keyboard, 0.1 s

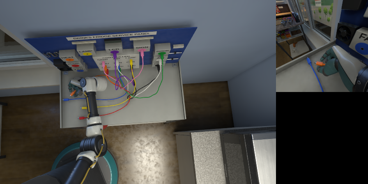R -373 1255 222, -46 77 -44, -70 0 72, 11, tips 15 28 125, 15 65 125, 6 43 74, -10 41 66, -22 39 60. Base. Camera 1270, 0 98 18, 100 0 0

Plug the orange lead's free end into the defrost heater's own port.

> f1
